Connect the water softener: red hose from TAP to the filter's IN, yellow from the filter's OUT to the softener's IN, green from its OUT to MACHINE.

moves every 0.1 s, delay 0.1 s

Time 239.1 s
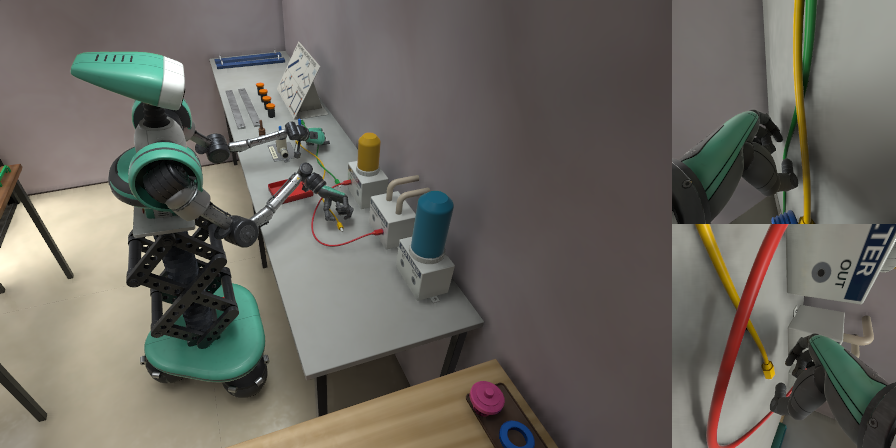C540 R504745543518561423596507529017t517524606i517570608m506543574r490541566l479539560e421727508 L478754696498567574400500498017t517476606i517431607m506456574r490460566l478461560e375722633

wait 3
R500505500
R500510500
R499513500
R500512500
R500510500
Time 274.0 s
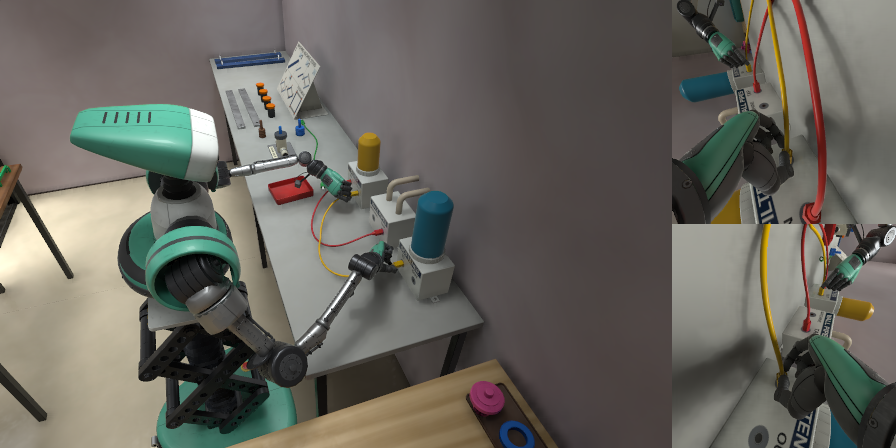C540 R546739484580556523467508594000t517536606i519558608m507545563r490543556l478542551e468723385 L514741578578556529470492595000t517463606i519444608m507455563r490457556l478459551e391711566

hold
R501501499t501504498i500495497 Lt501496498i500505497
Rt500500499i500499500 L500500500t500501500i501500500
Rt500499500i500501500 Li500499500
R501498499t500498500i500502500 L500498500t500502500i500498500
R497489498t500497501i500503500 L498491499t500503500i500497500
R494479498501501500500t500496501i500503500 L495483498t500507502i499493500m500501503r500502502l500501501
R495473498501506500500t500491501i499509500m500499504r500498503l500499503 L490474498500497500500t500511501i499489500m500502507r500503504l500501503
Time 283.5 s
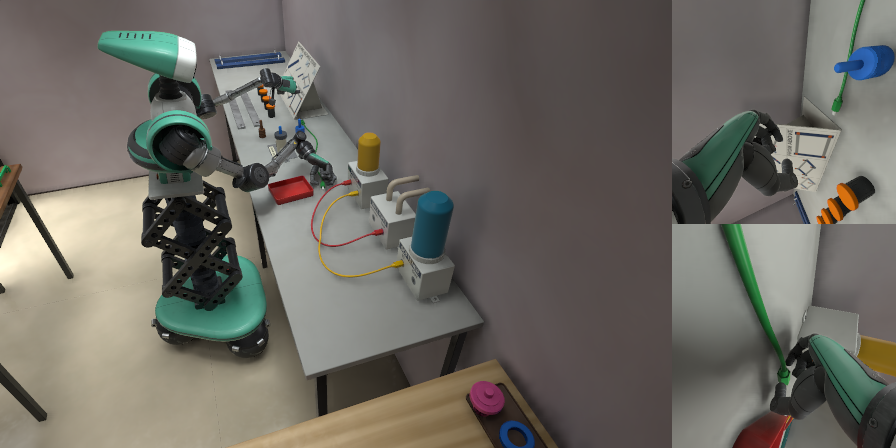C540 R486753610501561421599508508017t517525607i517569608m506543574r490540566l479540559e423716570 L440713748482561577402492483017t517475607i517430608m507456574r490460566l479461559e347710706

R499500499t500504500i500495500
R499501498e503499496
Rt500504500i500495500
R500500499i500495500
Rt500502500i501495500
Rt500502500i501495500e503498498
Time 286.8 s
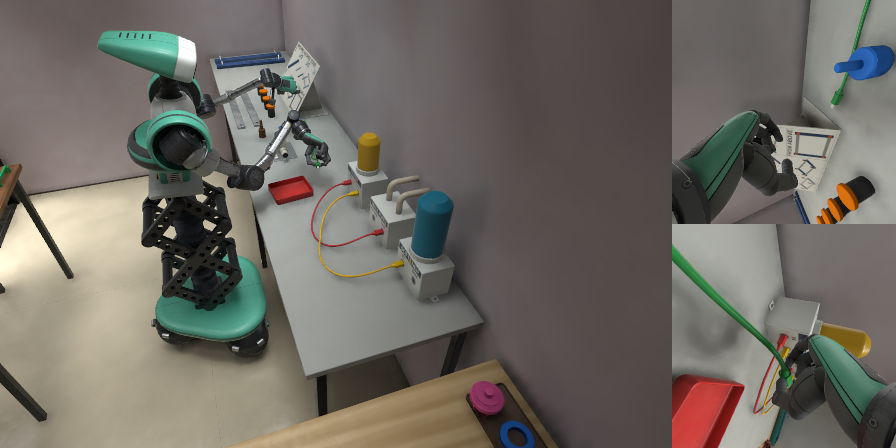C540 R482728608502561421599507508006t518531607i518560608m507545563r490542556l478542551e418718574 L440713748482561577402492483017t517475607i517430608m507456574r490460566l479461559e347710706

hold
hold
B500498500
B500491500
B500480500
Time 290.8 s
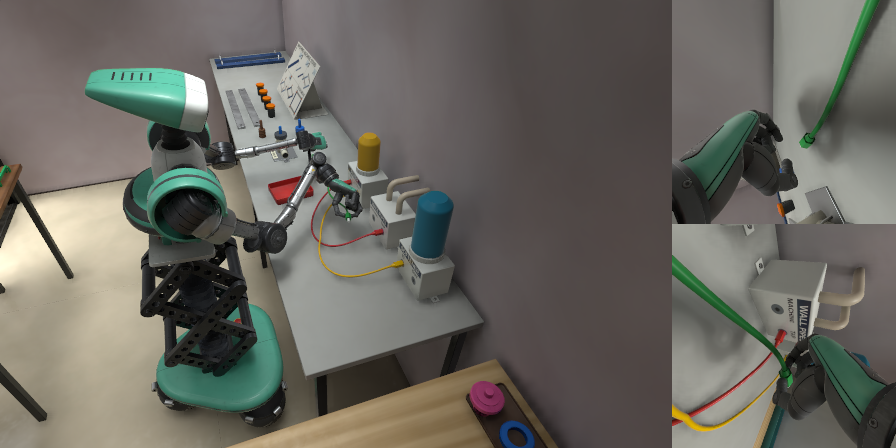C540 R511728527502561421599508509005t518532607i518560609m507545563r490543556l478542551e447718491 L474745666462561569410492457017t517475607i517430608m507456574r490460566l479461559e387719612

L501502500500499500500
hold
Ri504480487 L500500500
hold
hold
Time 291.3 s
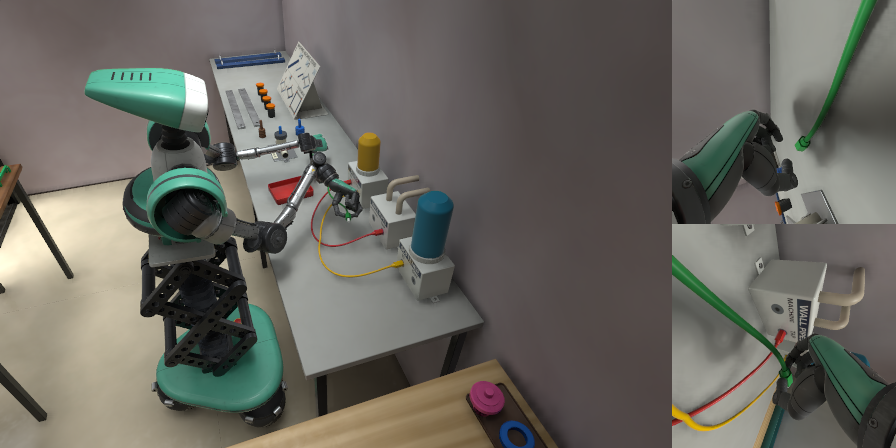C540 R511728527502561421599508509005t518532607i519560609m507545563r490543556l478542551e447718491 L474745666461561569410492456017t517475607i517430608m507456574r490460566l479461559e388719612

hold
L500505499
L499511499500501500500
L499514499
L500514500
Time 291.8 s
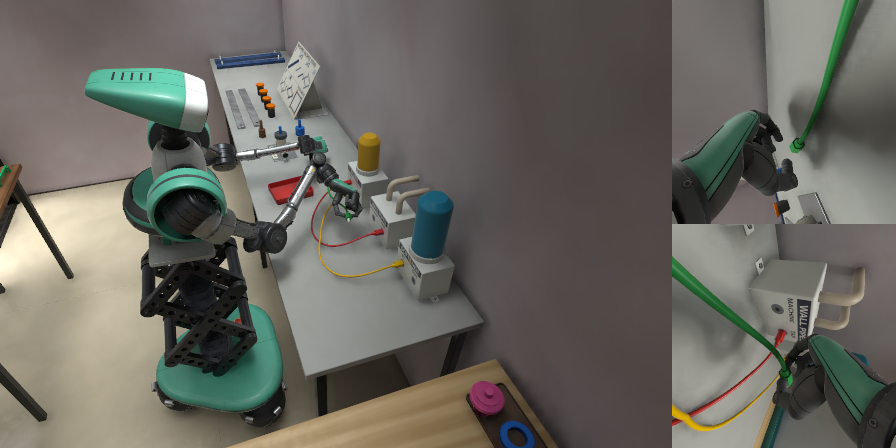C540 R511728527502561421599508509005t518532607i519560609m507545563r490543556l478542551e447718491 L474749666461561569410492457017t517475607i517430608m507456574r490460566l479461559e387720611

L500512499500501500500
L500510499
L500506500
L500503500
hold
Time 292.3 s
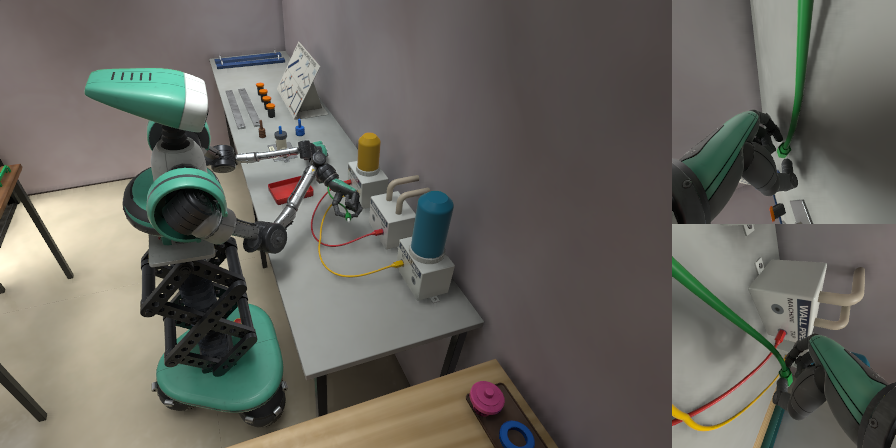C540 R511728527502561421599508509005t518532607i519560609m507545563r490543556l478542551e447718491 L474754665462561569410492458017t517475607i517430608m507456574r490460566l479461559e387721610

hold
L500500500
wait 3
Lt500495500i500505500
L499500500
Li500505500
L500500500i501505500
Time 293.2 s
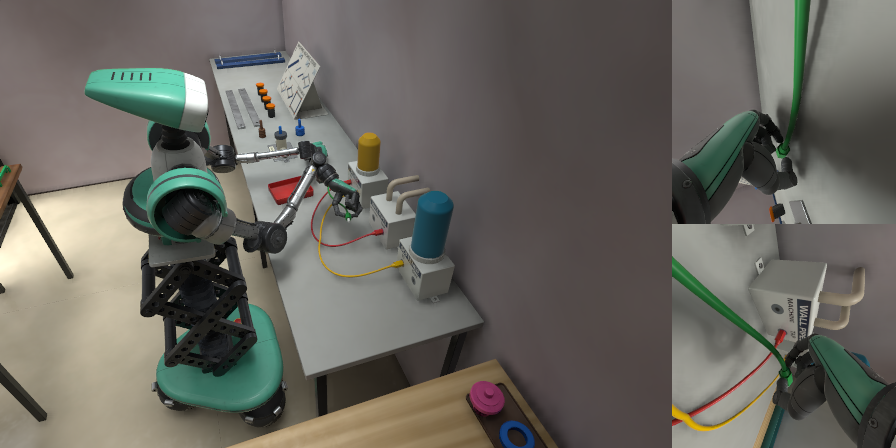C540 R511728527502561421599508509005t518532607i519561609m507545563r490543556l478542551e447718491 L474754665462561569410492458012t517471607i517434608m507456574r490460566l479461559e387721610

Li501505500
Lt500501500i500501500
L500501500t500500499i500502498
Lt501496497i501505496m500500497r500500497l501500498
Lt501495497
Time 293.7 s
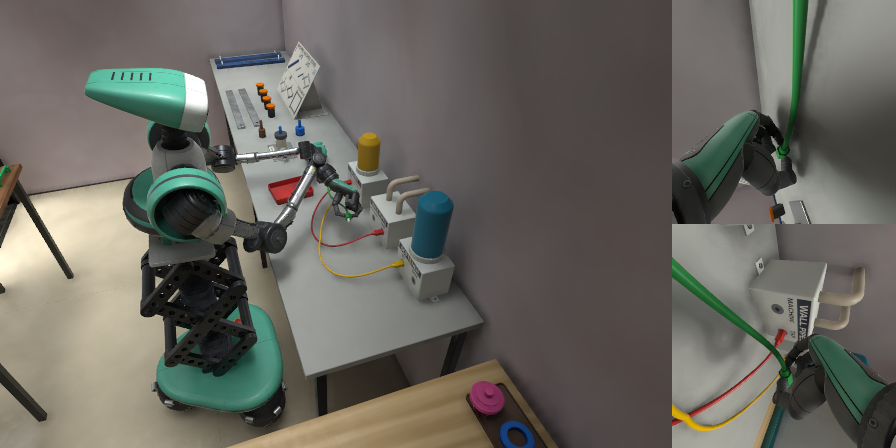C540 R511728527502561421599508509005t518532607i519561609m507545563r490543556l478542551e447718491 L474754666462561569410492458010t517472606i518437608m507456574r490460566l479461559e387721610

L499501499t500498499i500502499m500500497l501499497
Lt500498500i500503500m500500497r500500497l501500497
Lm500500497
Lt500498499m500500497r500500497l500500498
L500501501t500497499i501505499m500500497r500500497l500500498
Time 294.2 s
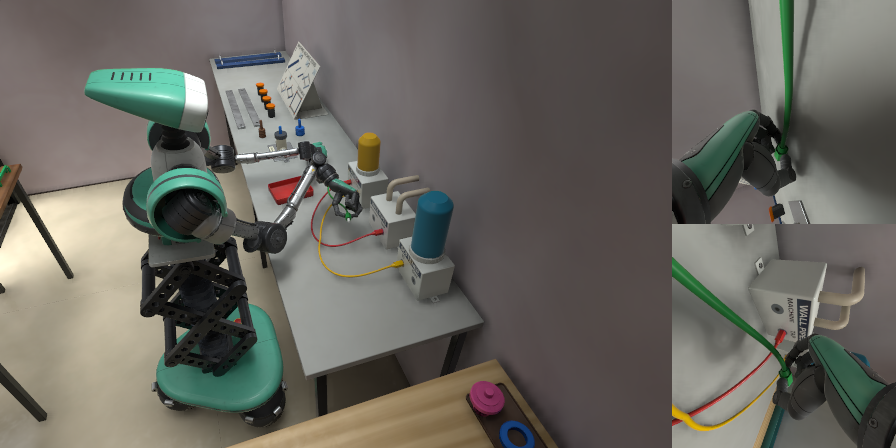C540 R511728527502561421599508509005t518532607i519560609m507545563r490543556l478542551e447718491 L474754665462561569410492458007t518469606i518438607m507456569r490460561l480461555e387721610

Li501506498m500500497l500500498
R500499499 L500499500t500494498i501508497m500500497r499499498l500499498
R502498494500497500500e504503490 L500490497500500500500t501487494i503513493
R504497488500493500500e508506479 L500478493t502482490i504518489m500499498
R506496482500490500500e509507470 L501463487i504518488r500499499l500499499
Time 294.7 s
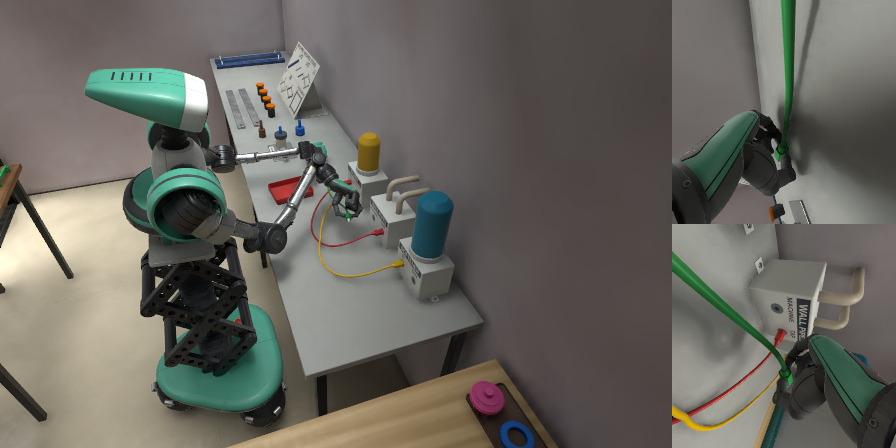C540 R511728525505561421599508512005t518532607i519560609m507545563r490543556l478542551e448720487 L474752665462562569410492458006t518468606i519439608m507456565r490459558l479460552e386721610

R507494479500487500500e506509467 L502453482t502480489i503520487r500499498
R508493478499485499500e503510465 L502448479i504520488m500500499l500499499
R509492478499483499500 L502448477500500500500t501481491r500499499
R510491477499483500500 L503448475500502500500
R510490475500483500500 L504450472500505500500
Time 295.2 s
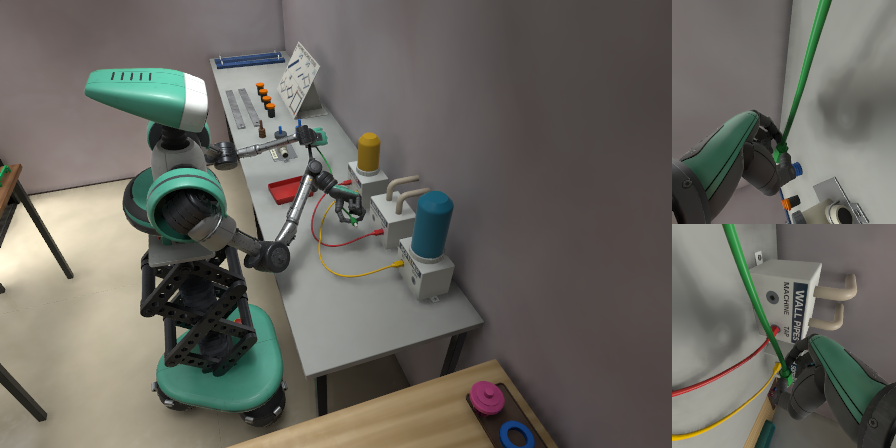C540 R516724515527560425592506538005t518532607i519561609m507545563r490543556l478542551e450724469 L475727654463562570409493459005t519467605i518440608m507455563r490458556l478458551e391718612

R511491472500483499500 L505458468501511500500
R512492470500483499500 L506468465501515500500
R513492469499483499500 L507480465501518500500
R513492470499483500500 L509489465501519500500
R513492471500483500500 L510495464501519500500i504520486r500499499e495501501
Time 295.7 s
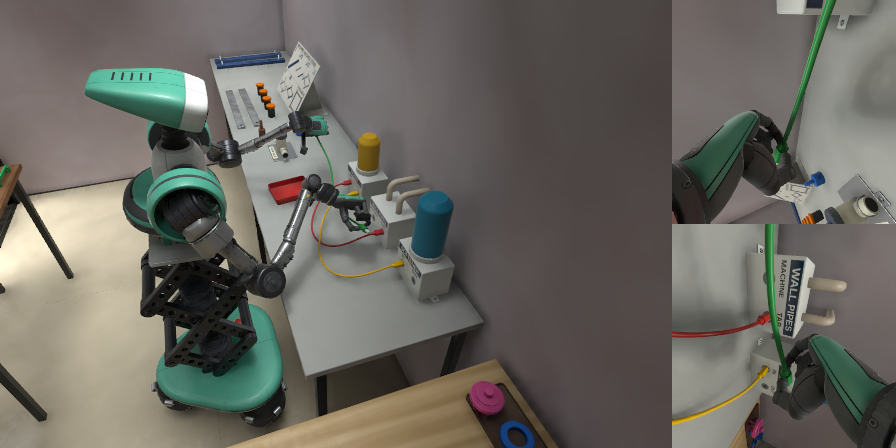C540 R524719500550559436577505564005t518532607i519561609m507545563r490543556l478542551e448725446 L480710638482561577402494482004t519467606i518440609m507455563r490458556l478458551e392717612

R512492474500483499500 L512496461501519500500
R511492476500483499500 L514497458501520500500
R510492479499483499500 L515497455501520499500
R510492480499483500500 L515497454501520499500
R510493481500483500500 L516497453501520500500t500484491i504519487
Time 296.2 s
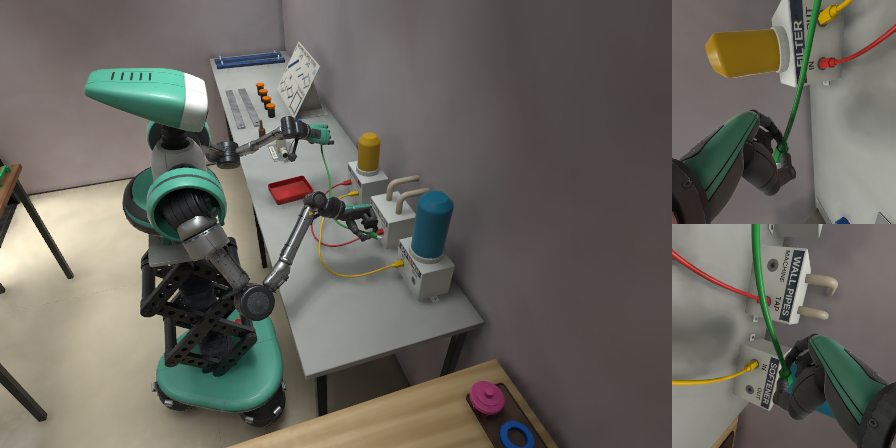C540 R530715488568557454553505585005t518532607i519561609m507545563r490543556l478542551e444720426 L488708616511558580402495517004t519467606i518440609m507455563r490457556l478458551e393718610

R510492481500483500500 L517497453501519500500t500483491i504520486
R509492481500483499500 L517497452501519499500i504519487
R509492481500483499500 L517498452500520499500t500486493i504517488l500500499
R509493481500483500500 L517497451500520500500t500485493i504518488
R508493481500482500500 L517497451501520500500t500483491i504520486
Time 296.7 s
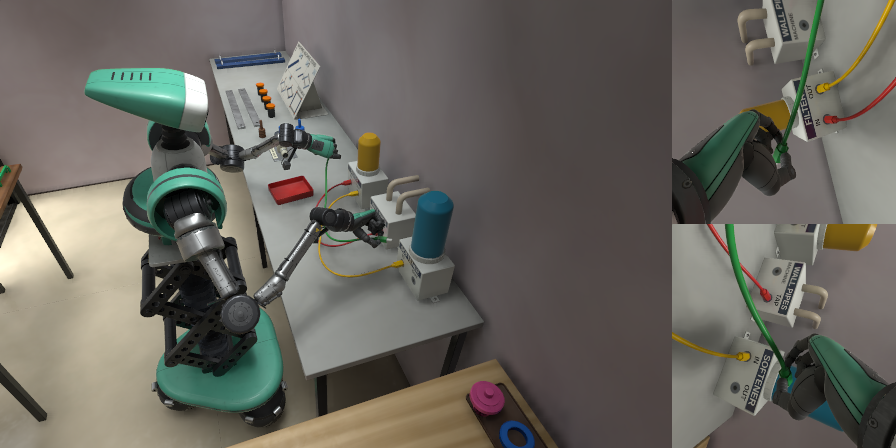C540 R536711479580555476525506597005t518532607i519561609m507545563r490543556l478542551e439708409 L498706590539557573414495550005t519467606i518440609m507455563r490457556l478458551e400719606

R508493481500482500500 L517498451501520499500t501482490i505521485
R508492481500483500500 L517498451501519499500
R508492481500483500500 L518497452501519500500
R508493481500482499500 L518498452501520500500
R508494481500482499500 L518498453500520499500
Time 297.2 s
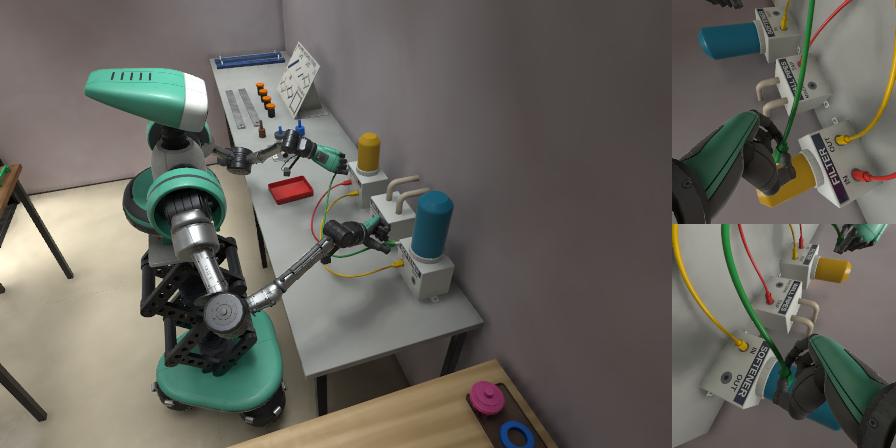C540 R541706470584554502494507600005t518532607i519561609m507545563r490543556l478542551e437696400 L509705564562554556436493577004t519467606i518440609m507455563r490457555l478458550e409717599

R509500481499483500500 L518499453500520499500
R509509482499484500500 L517504455500519500500
R509526489500488499500 L516520464501516500500
R507540496500493499500 L515536476500512499500
R505544501 L511546489500507500500
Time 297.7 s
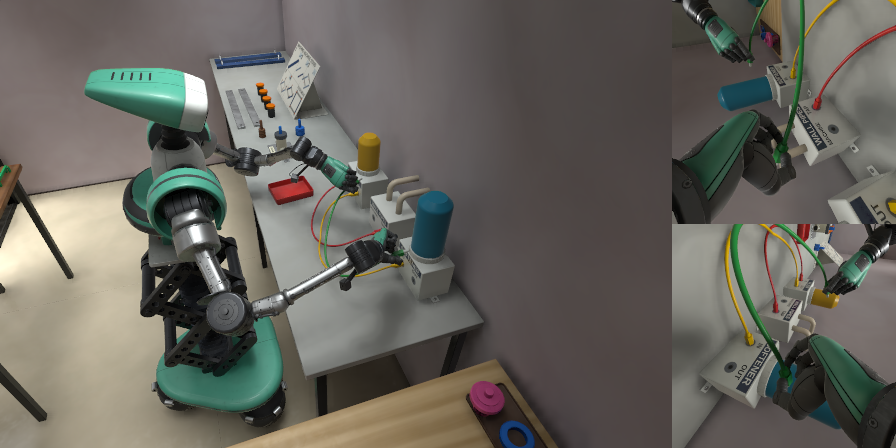C540 R546716463582553524468508594005t518532607i519561609m507545563r490543556l478542551e439702404 L519712539578553533465492593004t519467606i518440609m507455563r490457555l478458550e415716594

R504538502e499513508 L507547499
R503529502e499509506 L504541503t499484492i504519486
R502521501500500500500e500507505 L503530503t499489495i504516489m500499499l500499500
R501513500 L502518501t498493498i502512493r499499499
R500507500 L500510501t498494498
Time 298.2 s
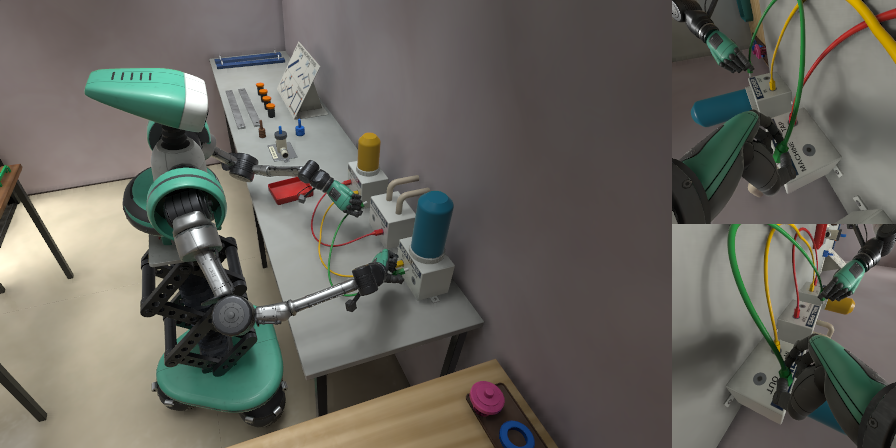C540 R548730463582552524467508594005t518532607i519561609m507545563r490543556l478542551e439707407 L522730539579553532468492594005t518467606i518440609m507454562r490456555l478458550e410721593

L500503500
Lt499493497r500501500
hold
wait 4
R500499499
hold
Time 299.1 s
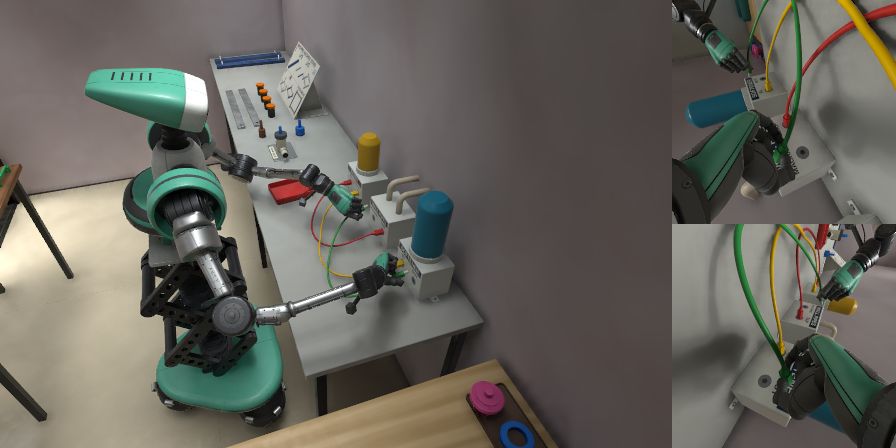C540 R548731463582553524468508594005t518532607i519561609m507545563r490543556l478542551e439707407 L522731539579553532468492594006t517468607i518440609m507454562r490457555l477457550e410721592

hold
hold
R501505500499500503500 L501505500499500503500
R503510501498500506500 L503511500497500507500
R505514501497500509500 L504516499496500511500
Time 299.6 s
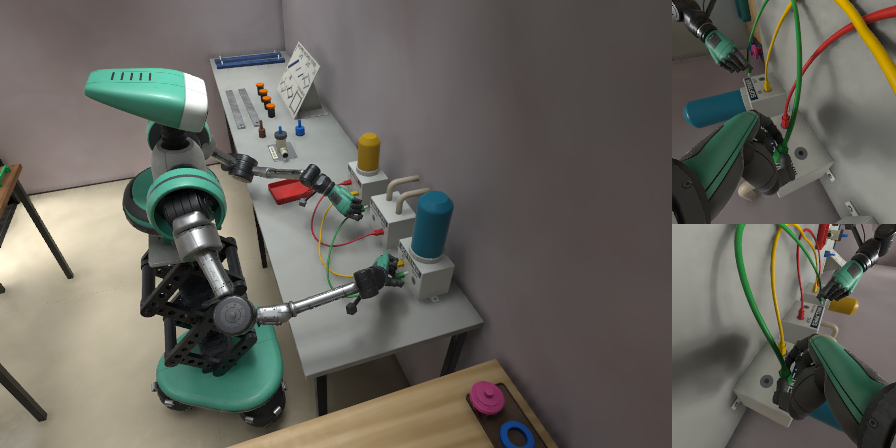C540 R548733463580556523467508594005t518532607i519561609m507545563r490543556l478542551e441707408 L522733539576557531468492594006t517468607i518440609m507454562r490457555l477457550e411720592

R505516501497500510500t503520487 L505519499496500513500
R505515501497500509500 L504518498496500512500
R504512501497500507500 L503515499496499511500
R505507502498500504500 L504510500497499508500
R505503502499500502500 L506505501498500504500
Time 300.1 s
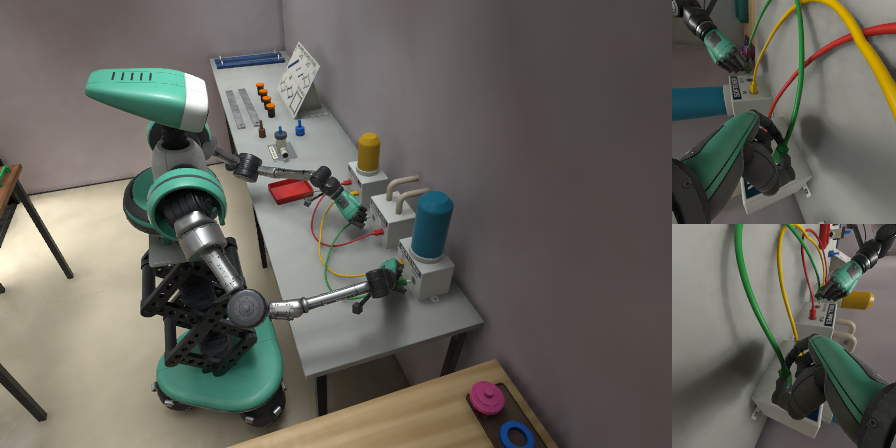C540 R551740464571568520466508594005t519532607i519560609m507545563r490543556l478542551e447706413 L524742538563573527469492595006t517468607i518440609m507454562r490457555l477457550e416718589

R504501502 L505502501
R502500501 L503500501
L501500500500500500500
hold
hold
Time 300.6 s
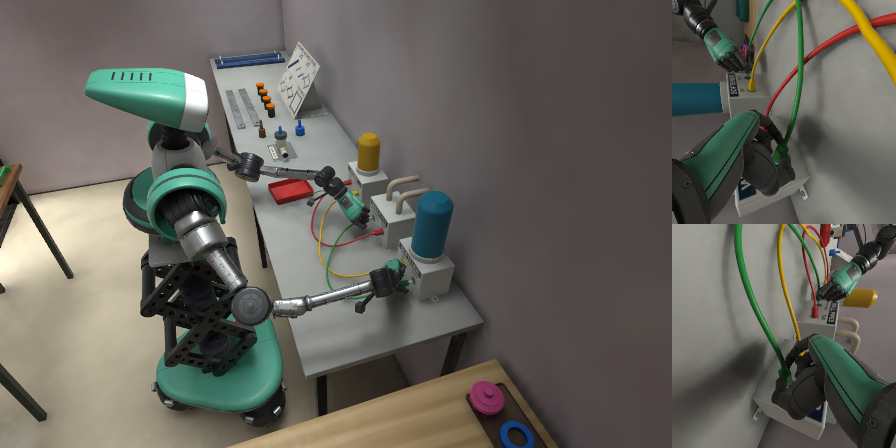C540 R552741464571568520466508594005t519532607i519560609m507545563r490543556l478542551e448707414 L526743538562574526469493595006t517468607i518440609m507454562r490457555l477457550e417717588

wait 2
R501499500500499500500 L500499501
R501499501500496500500 L501499501
R501499502500496500500 L502499502
L503500502
R501500501 L504499501
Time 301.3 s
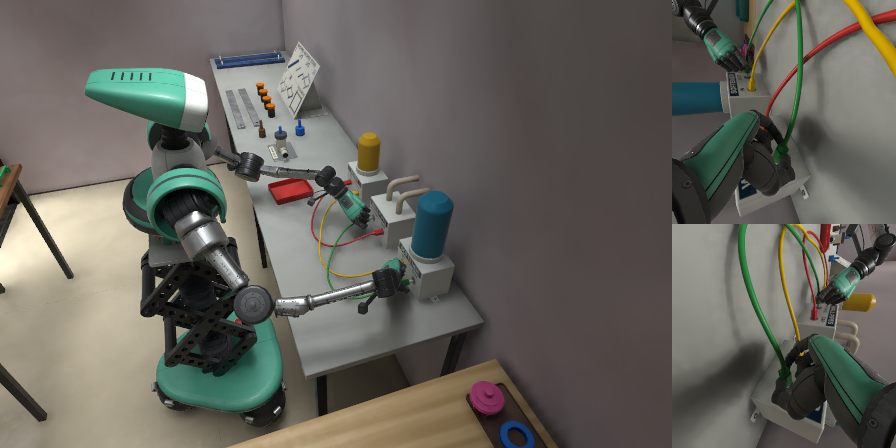C540 R552741465570568523462508592005t519532607i519560609m507545563r490543556l478542551e450706416 L527743539562574526469493595006t517468607i518440609m507454562r490457555l477457550e418716588

R502499501 L504498501
R503499501 L504498501
R504500501 L504499502
R504500501 L505498502t500490496i503513491m500501501r500500501l501501501
R505499501 L506498503t500488495i503515490
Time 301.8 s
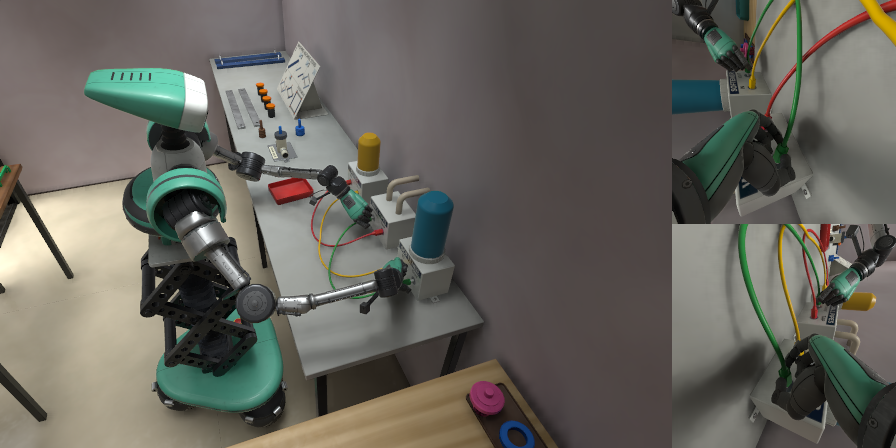C540 R554741465570568523462508592005t520532607i519560609m507545563r490543556l478542551e451706417 L528743539562574526469493595006t518468606i518440608m507455562r490457556l478458551e419715587

R506500502 L506498503t501486494i504517489
R507500502 Lt500484492i503518487
R506500502500500500500 Lt500482491i502519486
Lt501481490i504520485
hold
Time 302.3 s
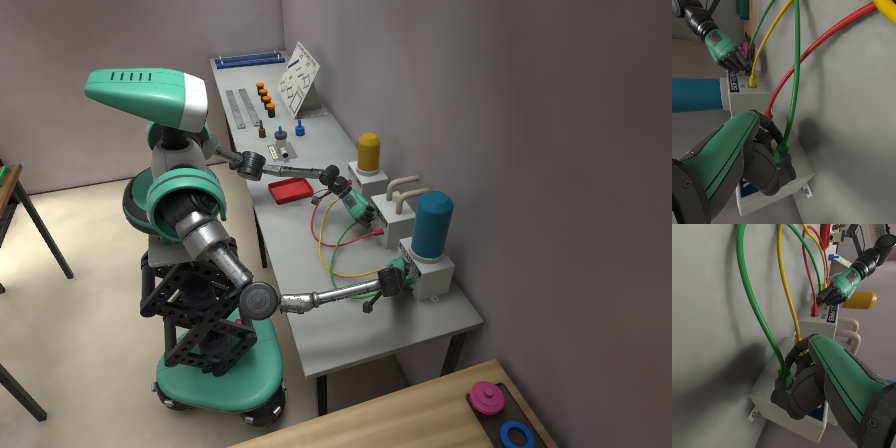C540 R556741466569568523462508592005t520532607i519560608m507545563r490543556l478542551e453706419 L530743539562574526469493595005t518468606i519440608m507455563r490457556l478458551e420715587

hold
Rt499520487
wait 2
R501500500t499511494i501489494 L501499501t500490496i502511494
Rt501500500i500499500 L500499501t500501500i500501500
R500499500t500499500i500501500 L499500500i500499500
R499499499500500499500t501498500i501502500 L498500499501500499500t500502500i499498500
R495500498502500495500t499497500i500502500 L494500498503500493500t500502500i500498499
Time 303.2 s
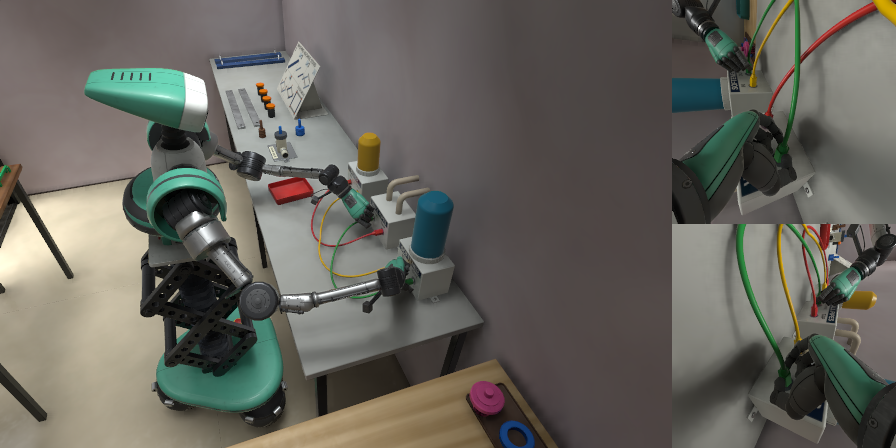C540 R555741466570568523462508592007t521531607i518562609m507545563r490543556l478542551e452706418 L529743540562574526469492595008t519469607i519438609m507455563r490457556l478458551e420715587

R490500497503500491500t500497501i500503500 L490500496504500487500t500503499i500498499
R487499497503500490500t500497500i500503500 L487499496505500485500t500503500i500498500
R488497497503500491500t499499499m500499504r500499502l500499501 L489497496505500486500t499501500i499497500m500500502r500501501l500501501
Rt498500499i499501500m500500506r500498506l500498505 L494499498503500491500i499498500m500501506r500500503l500501504
R499500499501500498500i499500499m500500506r500498504l500499504 L498500499t499499500r500502506l500501503
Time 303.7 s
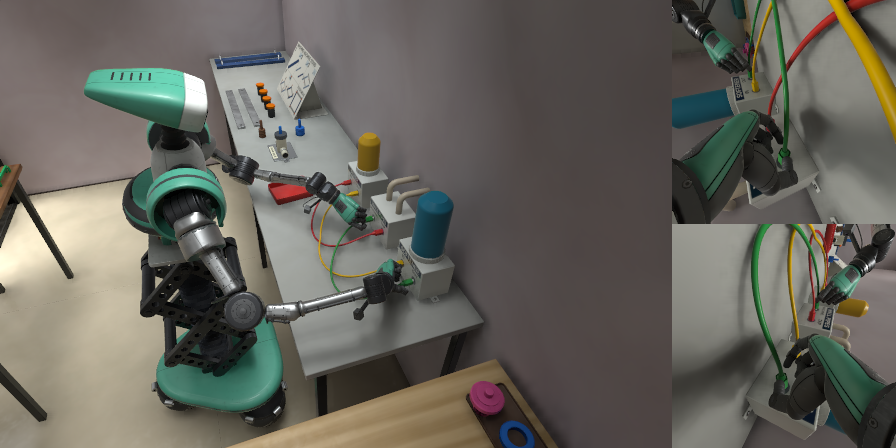C540 R551740464579556526464509593012t519528607i518565609m507544567r490541559l478540553e443710413 L525741538577556531467492594012t518472606i518435608m507456566r490458558l478460553e411722589

Rt498501499m500500506r500497505l501498504 Lm500500506r500501503l501501506
Rt499501500m500499505r500498504l501499504 Lm500500506r500503504l501500503
Rt499501500m500499504l501499504 Lr500502504l500500503
Rr500500502 Ll500500502
Rr500500502
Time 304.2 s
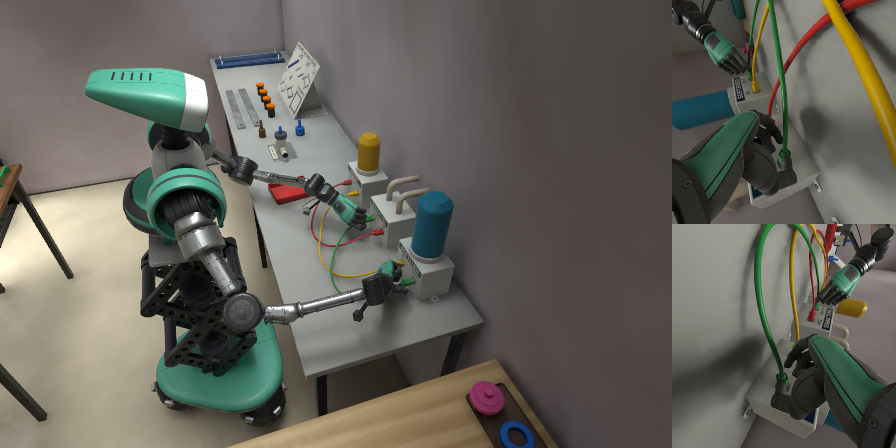C540 R551740464579556526464509593010t518529607i518565608m507543573r490539564l479539559e443710413 L525741538577556531467492594011t518472606i518435608m507456573r490461565l478460559e411722590

Rm500500501r500501501l500500501 Lm500500501r500499501
Rr500501501 Lr500499501
Rr500501501
R499500500t500505500i501495500 Lt500495500i500505500l501501501
R500502501 L501500500
R501502501t500502500i500499500
R502501501t500504498i500496498m500500499r500500499l500500499 L502501500t500501500i500501500
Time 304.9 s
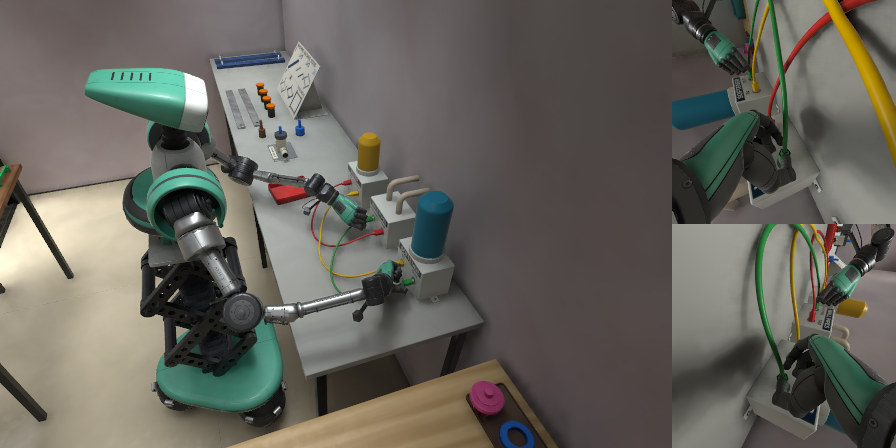C540 R551740465579556526464509593004t518533607i518561608m507543574r490540566l479539559e443710413 L525741538577556531467492594005t518467606i518439608m507456574r490460566l479461560e411722589

R504500501t500499500i500499500m500501500r499500500l500501500 L504501502t500498498i501504498m500500499r500500499l500500499
R507500502t500500499i500497499 L507500504t500501500i500501500m499500500r500500501l500499500
R510500503t500506497i501493497m500500498r500500498l501501498 L509500505t500499499i500503499r500499500l500499500
R513501503t500511495i502488494m500500497r500500497 L511501506t500495498i501506497m500500498r500499498l500500498
R516501504t499506498i501493497 L515502509t500496499i501505499m500500497r500500497l501500497
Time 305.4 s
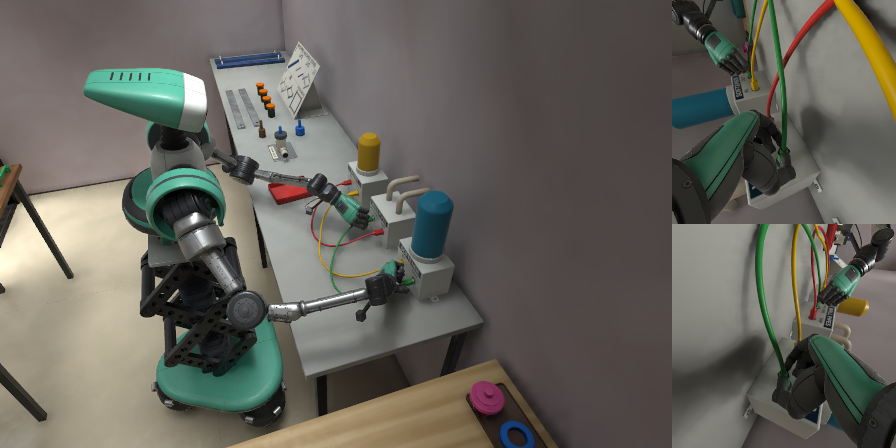C540 R553741465579556526463508593002t519535604i518559606m507544572r490540564l479540558e446710416 L527742539577556531468492594003t519467605i518441606m506456574r490459566l479460559e413720589

R519502505t499504500i501494499m500500497r500500497l501500498 L518503511r500500497
R521503505i501495499m500500497r500500497l500500498 L519503512m500500497r500500497l501499497
R519504505m500500497l500500498 L520505512m500500497r500500497
R519505505t499505500i501493499m500500497r500500497l500500498 L519506511
R519505505t498506499i501491498m500500497l500501498 Li500505500m500500497r500500497l500500498
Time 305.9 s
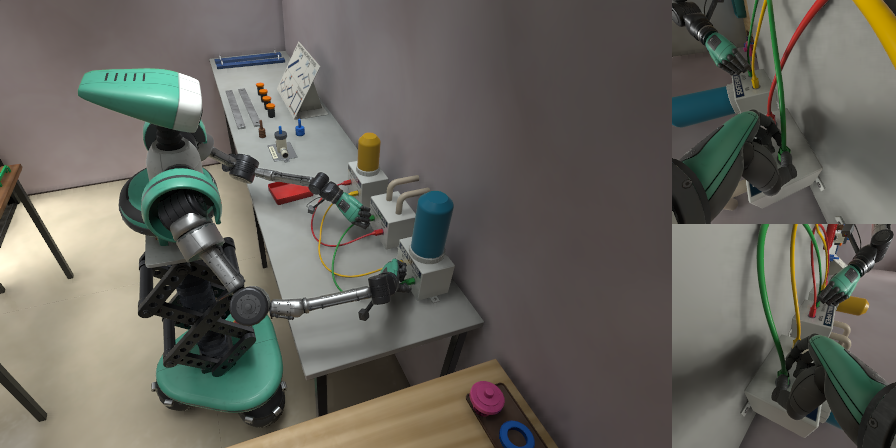C540 R555740465579556526463509593002t520535603i519560605m507544568r490540560l479540555e449710419 L529741539577556531468493594003t520466605i519441605m506456569r490460561l479460555e414719589

Rm500500497r500501497l500501498 Lt498495499m500500497l500500498
Rt498507499i501490498m500500497l500501498 Li500506500m500500497r500499497l500500498
R519505505r500501498l500501498 Lm500500497l500499498
Rt498508499m500501498r500501498l500501498 Lt498494498i500507499m500500497r500499498
Ri501489498 Lm500499498
Rr500501499 Lr500499499l500499499
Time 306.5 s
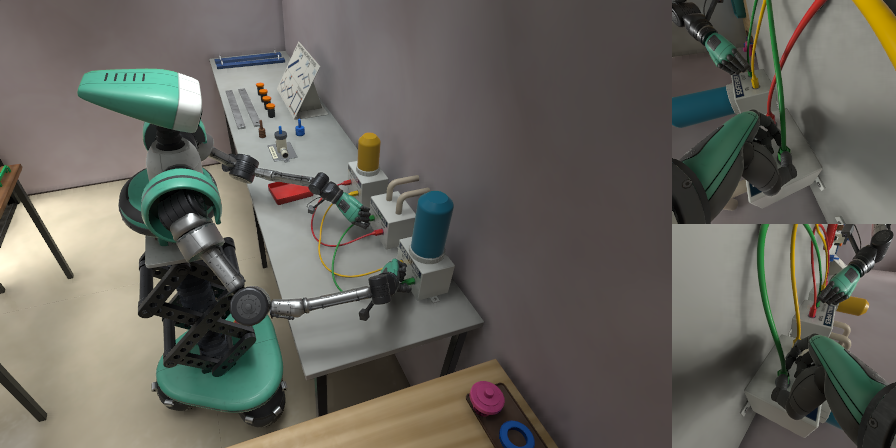C540 R555740465579556526463509592002t521535603i519560605m507544563r490541556l478542551e449710419 L529741540577556531468492594003t520466604i519441605m506456564r490459557l478459552e415719589

Rr500502499 Lt498493498i501508499m500499499
R515504504 L515505509r499499499
R506502502e497497494 L507503505r499499499
R500501500t498507499i500491498 L500501502
R495500499 L496500500
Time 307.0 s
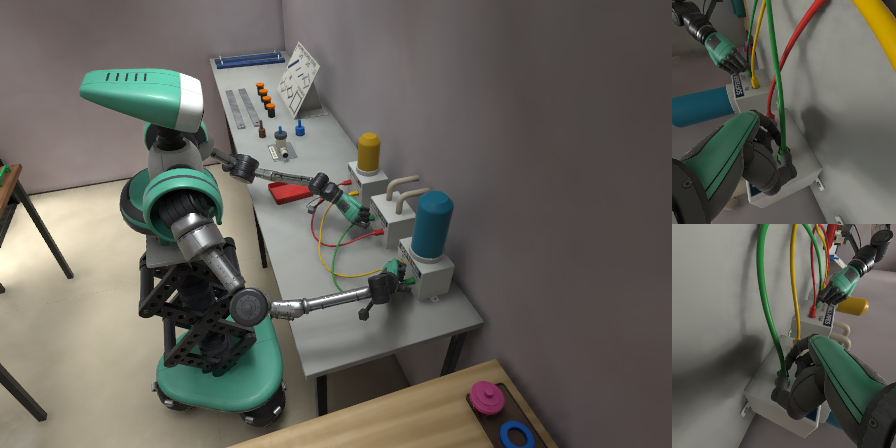C540 R554740465579555526463509593002t520535604i519559606m507545563r490543555l478542551e447709415 L529741539577555531468493594003t520466605i519441606m506455562r490457556l478458551e413720589

R495500499 L495500500
R496499500t500509496i502491496 L496500500
R497499500 Lt501492496i502510495
Rt500505498i501495498
Rt500504498i500497498
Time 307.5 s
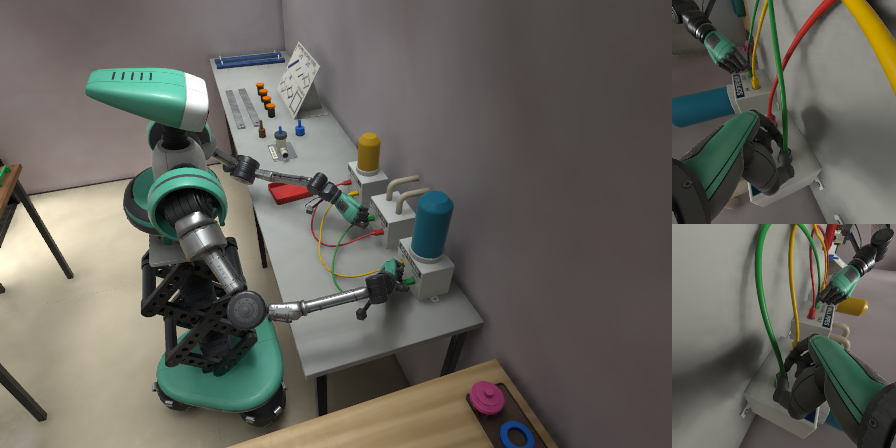C540 R553739465579556526464508593000t518536605i519557607m507545563r490543555l478542551e445709414 L527741539577556531467492594001t518465605i519443607m506455562r490457556l478458551e412721590

Ri500496498 Lt502492497
Rt501503499i500497499
Rt501503499i501496499r499500501
Ri501496498
Rt500502499i500498499 Lt501496498i501505498
R501500500t499500500i500500499r501500499 L500502501t500500499i500501500
Rt500499500i500501500r501500499 Lt500501500i500499500
R501499500t500498500i500502500 L500501501t500502500i500498500
